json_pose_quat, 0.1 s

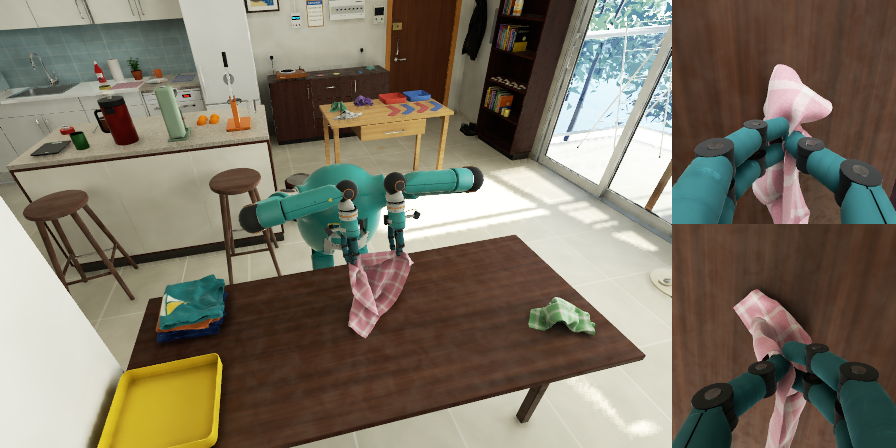R 451 -50 204, 24 0 -97, -95 -18 -24, 0, tips 0 -4 146, 12 7 148, -12 5 147. L 447 111 205, 24 1 -97, 97 -3 24, 0, tips 0 8 147, 12 -4 148, -12 -5 148. Base. Camera 1296 -240 959, -81 14 -58, 20 98 -5
{"right": {"position": [0.451, -0.050, 0.204], "rotation": [0.078, -0.762, 0.636, -0.096], "gripper": 0.000, "thumb": [0.000, -0.004, 0.146], "index": [0.012, 0.007, 0.148], "middle": [-0.012, 0.005, 0.147]}, "left": {"position": [0.447, 0.111, 0.205], "rotation": [0.081, 0.712, 0.692, 0.090], "gripper": 0.000, "thumb": [0.000, 0.008, 0.147], "index": [0.012, -0.004, 0.148], "middle": [-0.012, -0.005, 0.148]}, "base": [0.000, 0.000, 0.000]}

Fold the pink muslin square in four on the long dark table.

{"right": {"position": [0.485, -0.054, 0.234], "rotation": [0.101, -0.746, 0.647, -0.118], "thumb": [0.000, 0.009, 0.139], "index": [0.012, -0.005, 0.142], "middle": [-0.012, -0.005, 0.143]}, "left": {"position": [0.480, 0.112, 0.235], "rotation": [0.102, 0.705, 0.693, 0.113], "thumb": [0.000, -0.006, 0.140], "index": [0.012, 0.007, 0.143], "middle": [-0.012, 0.007, 0.142]}}
